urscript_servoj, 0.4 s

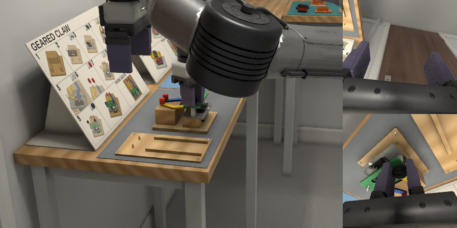R joints 95 30 -106 105 -90 76 -77, 492 -99 87, 0 -1 -100, 48 88 0, 23. L joints 108 53 -88 102 105 -104 51, 499 292 315, 0 0 -100, 0 100 0, 94. Torso joints 317. Camera 148 1203 605, 27 -88 -38, -96 -28 -4
servoj([1.6521, 0.5194, -1.8570, 1.8377, -1.5723, 1.3211, -1.3373]) # right
rq_move(193) # right
servoj([1.8936, 0.9295, -1.5414, 1.7785, 1.8247, -1.8091, 0.8832]) # left
rq_move(0) # left
set_torso([0.317])

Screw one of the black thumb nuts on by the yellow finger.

servoj([1.6500, 0.5184, -1.8568, 1.8360, -1.5736, 1.3217, -0.4368]) # right
rq_move(255) # right
servoj([1.8923, 0.9299, -1.5420, 1.7793, 1.8235, -1.8078, 0.8831]) # left
